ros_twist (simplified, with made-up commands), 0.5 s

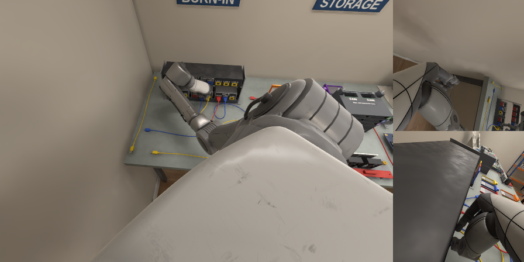R 512 -538 76, 11 -18 -98, -80 -60 2, 5, tips 17 38 132, 17 70 135, 7 49 67, -11 47 60. L 206 227 51, 33 -93 15, -67 -11 74, 104, tips 9 10 133, 25 -112 135, 6 -113 135, -11 -113 131. Base. Head -47 59. Camera 99 -49 751, 36 -38 -85, -73 -69 0

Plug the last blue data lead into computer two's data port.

right_twist: {linear: {x: 0.021, y: 0.128, z: 0.035}, angular: {x: 0.01, y: 0.00, z: 0.47}}
right_gripper: {position: 0.012}
right_thumb: {thumb_x: -0.002, thumb_y: -0.011, thumb_z: 0.003}
right_index: {index_x: 0.000, index_y: 0.000, index_z: 0.000}
right_middle: {middle_x: -0.001, middle_y: -0.002, middle_z: 0.017}
right_ring: {ring_x: 0.000, ring_y: -0.004, ring_z: 0.017}
left_twist: {linear: {x: 0.001, y: 0.001, z: 0.000}, angular: {x: 0.00, y: 0.00, z: 0.00}}
left_gripper: {position: 0.104}
left_thumb: {thumb_x: 0.000, thumb_y: 0.000, thumb_z: 0.000}
left_index: {index_x: 0.000, index_y: 0.000, index_z: 0.000}
left_middle: {middle_x: 0.000, middle_y: 0.000, middle_z: 0.000}
left_ring: {ring_x: 0.000, ring_y: 0.000, ring_z: 0.000}
cmd_vel: {linear: {x: 0.000, y: 0.000}, angular: {z: 0.000}}
head: {pan: 0.00, tilt: 0.00}
